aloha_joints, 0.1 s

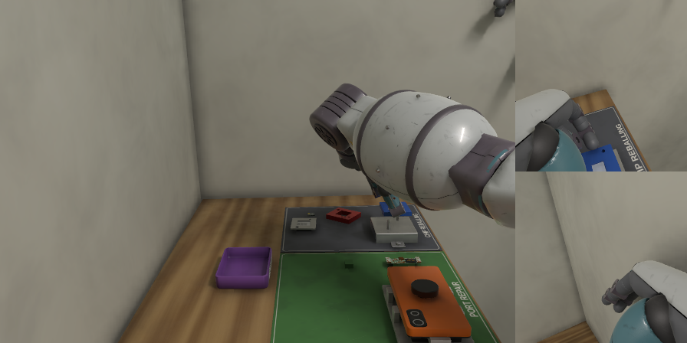R joints 51 14 7 126 47 -91 41, 679 -157 399, 25 73 -63, 96 -10 26, 119, tips 21 -14 152, 30 130 154, 6 130 155. L joints 71 27 -41 63 84 -77 -28, 820 134 54, -31 -21 -93, -60 80 2, 29, tips 25 -24 136, 25 -92 136, 9 -55 78. Torso joints 511. Camera 402 949 397, 66 -70 -28, -74 -67 -6
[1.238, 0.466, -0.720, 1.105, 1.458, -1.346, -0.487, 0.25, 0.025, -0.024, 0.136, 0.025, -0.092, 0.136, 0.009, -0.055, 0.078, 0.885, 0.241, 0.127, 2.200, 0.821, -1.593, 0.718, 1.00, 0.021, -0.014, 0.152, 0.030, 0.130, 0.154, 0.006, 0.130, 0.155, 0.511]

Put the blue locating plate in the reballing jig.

[1.241, 0.462, -0.721, 1.093, 1.461, -1.350, -0.495, 0.12, 0.026, -0.043, 0.130, 0.027, -0.075, 0.131, 0.009, -0.055, 0.078, 0.884, 0.241, 0.127, 2.199, 0.821, -1.592, 0.718, 1.00, 0.021, -0.014, 0.152, 0.030, 0.130, 0.154, 0.006, 0.130, 0.155, 0.511]
